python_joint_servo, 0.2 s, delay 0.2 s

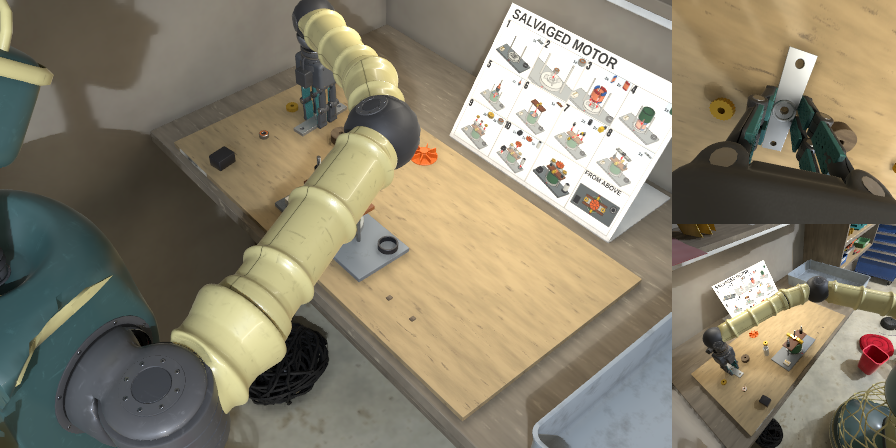R joints 97 2 74 55 -75 -81 64, 912 148 32, 0 -1 -100, -21 -98 1, 30. Torso joints 592. Base. Camera -227 -681 1068, 58 41 -70, 55 -83 -3
arm.servo_j([1.690, 0.027, 1.285, 0.966, -1.316, -1.415, 1.114])
arm.gripper.move(0.030)
torso.move(0.592)
base.move(0.000, 0.000, 0.000)

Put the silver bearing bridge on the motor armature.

arm.servo_j([1.736, 0.068, 1.303, 1.036, -1.302, -1.444, 1.088])
arm.gripper.move(0.020)
